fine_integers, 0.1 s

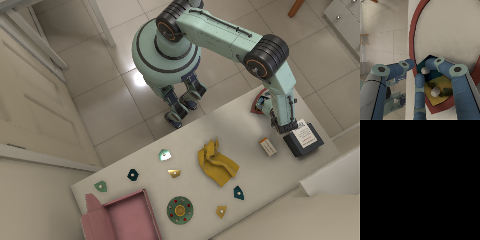R 427 124 798, -43 53 -73, 39 -62 -68, 22, tips 0 -19 147, 17 9 146, -17 9 146. Base. Camera 365 -456 1933, -16 20 -97, 78 63 0
42731,12415,79829,-23162,-7127,3533,2250,0,-1933,14694,1692,913,14611,-1675,938,14635,0,0,0

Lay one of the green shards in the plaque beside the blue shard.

42665,12361,80329,-23157,-7059,3393,2266,0,-1868,14632,1674,903,14615,-1672,851,14552,-8,-4,0
